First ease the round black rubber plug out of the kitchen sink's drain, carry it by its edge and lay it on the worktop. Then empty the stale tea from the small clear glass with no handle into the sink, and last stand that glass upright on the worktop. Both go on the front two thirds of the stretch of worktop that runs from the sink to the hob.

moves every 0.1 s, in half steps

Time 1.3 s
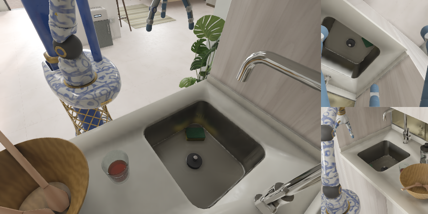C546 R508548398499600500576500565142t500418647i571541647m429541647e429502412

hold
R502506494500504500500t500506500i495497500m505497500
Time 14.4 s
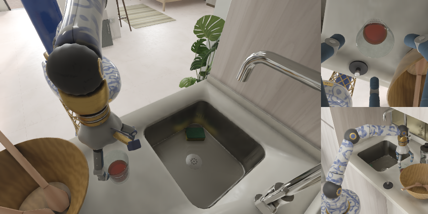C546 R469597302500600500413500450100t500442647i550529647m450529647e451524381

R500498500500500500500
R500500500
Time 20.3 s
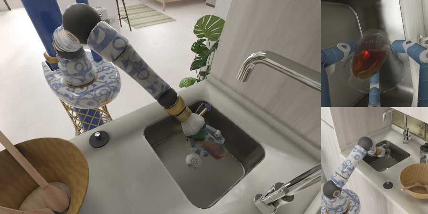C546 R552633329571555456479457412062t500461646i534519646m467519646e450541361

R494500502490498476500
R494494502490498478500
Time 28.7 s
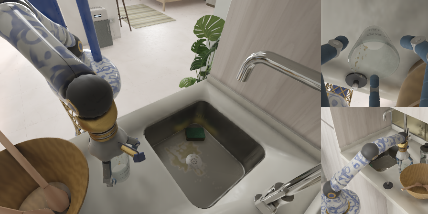C546 R471609302500600500414500449089t500448647i545526647m455526647e412527355

R500420500
R498426500e494494506
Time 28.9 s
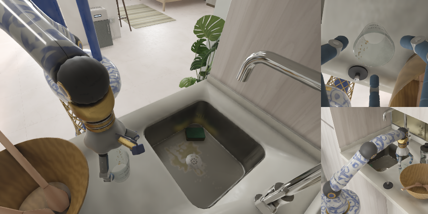C546 R471600302500600500414500449089t500448647i545526647m455526647e412525356

R498442500e494498500
R498464500
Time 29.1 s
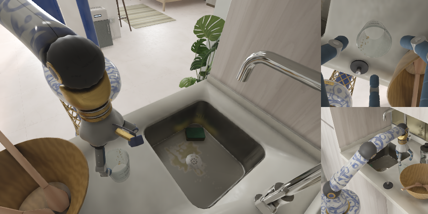C546 R471593302500600500414500449089t500448647i545526647m455526647e411524357

R502482500
hold
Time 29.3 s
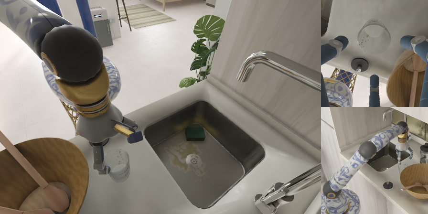C546 R471591302500600500414500449089t500448647i545526647m455526647e411524357

hold
hold
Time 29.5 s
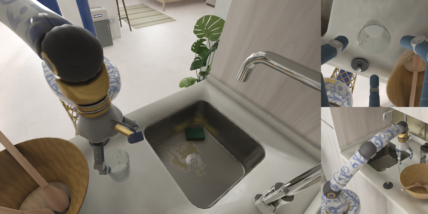C546 R471591301500600500414500449089t500448647i545526647m455526647e411524357

hold
hold
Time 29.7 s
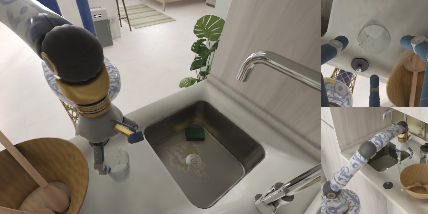C546 R471591302500600500414500449089t500448647i545526647m455526647e411524357

R500502500
hold
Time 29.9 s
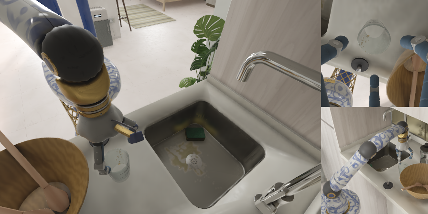C546 R471591302500600500414500449089t500448647i545526647m455526647e411524357

hold
hold
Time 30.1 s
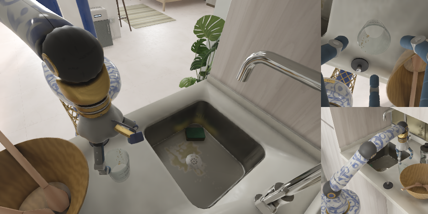C546 R471592302500600500414500449089t500448647i545526647m455526647e411524357

hold
hold
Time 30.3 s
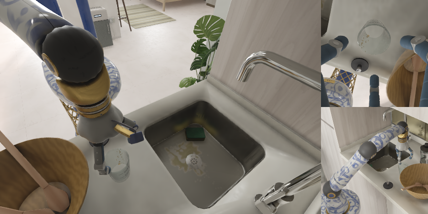C546 R471592302500600500414500449089t500448647i545526647m455526647e411524357

hold
hold
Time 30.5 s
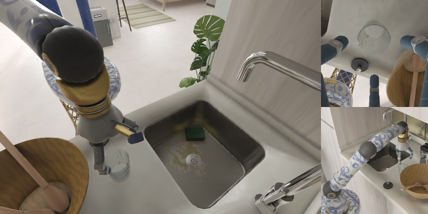C546 R471592302500600500414500449089t500448647i545526647m455526647e411524357

hold
hold
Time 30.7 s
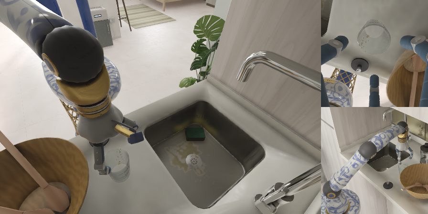C546 R471592302500600500414500449089t500448647i545526647m455526647e411524357

hold
hold
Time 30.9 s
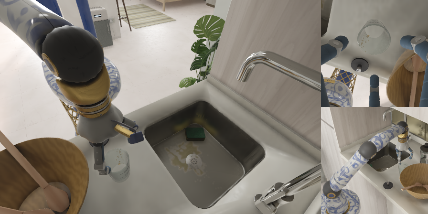C546 R471592302500600500414500449089t500448647i545526647m455526647e411524357

hold
hold
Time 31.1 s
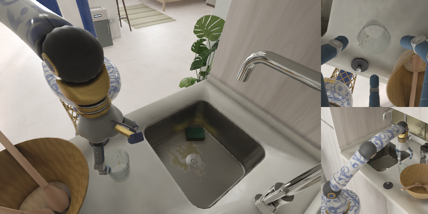C546 R471592302500600500414500449089t500448647i545526647m455526647e411524357

hold
